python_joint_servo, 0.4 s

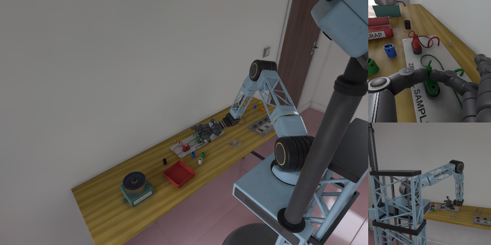R joints 37 68 12 96 67 62 -69, 725 -68 45, 32 86 -39, 94 -34 1, 4, tips 0 -16 159, 30 95 177, 0 11 161, -30 124 157. Torso joints 587. Base. Camera -171 717 1051, 65 -48 -59, -62 -79 -5
arm.servo_j([0.647, 1.187, 0.204, 1.672, 1.166, 1.080, -1.209])
arm.gripper.move(0.004)
arm.move_thumb(0.000, -0.016, 0.159)
arm.move_index(0.030, 0.095, 0.177)
arm.move_middle(0.000, 0.011, 0.161)
arm.move_ring(-0.030, 0.124, 0.157)
torso.move(0.587)
base.move(0.000, 0.000, 0.000)

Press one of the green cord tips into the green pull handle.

arm.servo_j([0.647, 1.190, 0.203, 1.671, 1.166, 1.077, -1.211])
arm.gripper.move(0.005)
arm.move_thumb(0.000, -0.017, 0.159)
arm.move_middle(0.000, 0.012, 0.161)
